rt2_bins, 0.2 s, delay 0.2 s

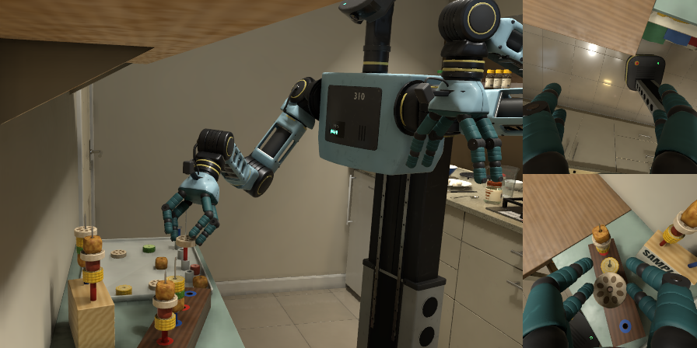R 546 15 230, 49 41 -77, 64 -77 1, 38, tips 19 -28 131, 19 27 131, -19 29 131, -19 -28 131. L 272 435 427, 0 0 -100, 0 -100 0, 112, tips 19 66 131, 19 -66 131, -19 -66 131, -19 66 131. Base. Camera 937 972 548, -50 -85 -18, -86 50 4

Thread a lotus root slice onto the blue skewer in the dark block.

0 139 137 125 128 128 128 166 128 128 128 128 128 128 128 128 128 128 128 128 128 128 128 128 128 128 0 128 128 128 128 128 128 128 128 128 128 128 128 128 128 128
